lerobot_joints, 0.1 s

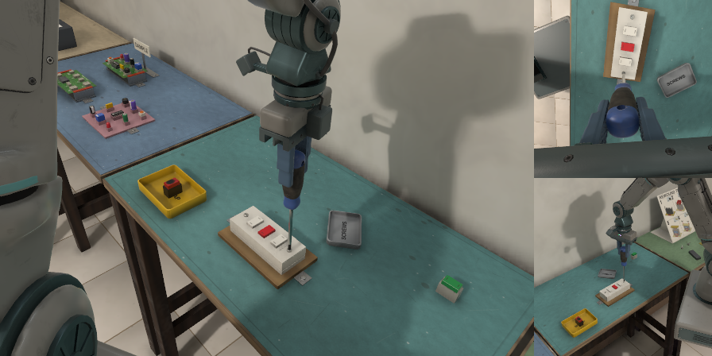R joints -16 22 -32 119 17 43 78, 478 -84 215, 1 -1 -100, 97 -25 1, 31. Torso joints 600. Base. Camera -13 -214 589, 75 26 -61, 34 -94 2
{"j1.pos": -15.5, "j2.pos": 22.4, "j3.pos": -31.7, "j4.pos": 118.8, "j5.pos": 16.8, "j6.pos": 42.5, "j7.pos": 78.0, "grip.pos": 28, "t1.pos": 599.6, "forward.pos": 0.0, "left.pos": 0.0, "turn_left.pos": 0.0}

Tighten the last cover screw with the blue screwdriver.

{"j1.pos": -15.3, "j2.pos": 21.3, "j3.pos": -31.3, "j4.pos": 117.9, "j5.pos": 15.1, "j6.pos": 44.5, "j7.pos": 75.0, "grip.pos": 24, "t1.pos": 599.7, "forward.pos": 0.0, "left.pos": 0.0, "turn_left.pos": 0.0}
